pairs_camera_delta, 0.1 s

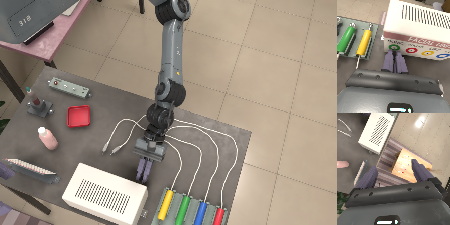R -390 187 809, 44 59 68, 25 64 -72, 94. L -86 208 1099, -28 94 16, -94 -31 15, 11. Base. Camera 1833, 2 -47 -88

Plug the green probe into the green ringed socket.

R: position x=+0 y=+0 z=+0 | L: position x=-3 y=+5 z=-4 rotation rx=-0.1 ry=+0.0 rz=+0.0 grip=-11
